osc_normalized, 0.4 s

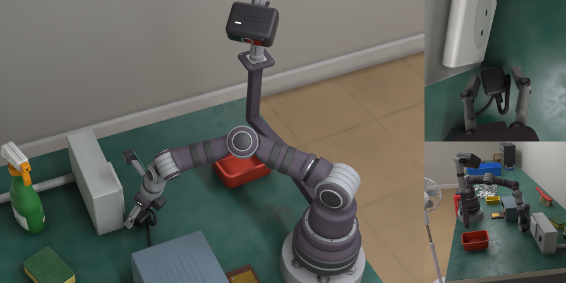R 306 -253 40, 17 -31 -94, -88 -48 0, 51. Camera 570 687 1209, -30 -65 -70, -91 41 1

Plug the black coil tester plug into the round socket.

[0.020, -0.017, 0.005, 0.000, 0.000, 0.000, -0.12]
